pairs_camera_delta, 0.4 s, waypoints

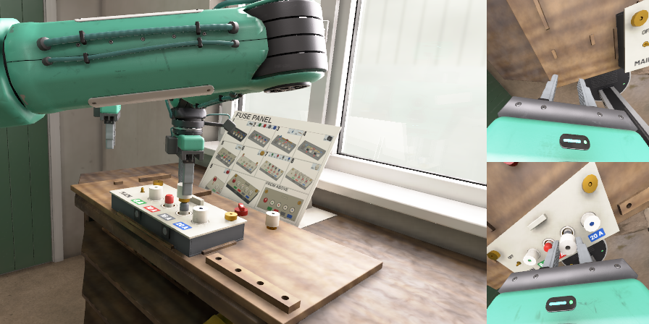R -130 56 828, -8 98 21, 36 22 -91, 33. L -392 -56 1097, -8 97 21, 24 22 -94, 40. Base. Camera 1145, 8 -97 -21

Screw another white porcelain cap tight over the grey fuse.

R: position x=+0 y=+2 z=+1 grip=-33 | L: position x=+0 y=+0 z=+0 | base forward=+0 left=+0 turn_left=+0.0
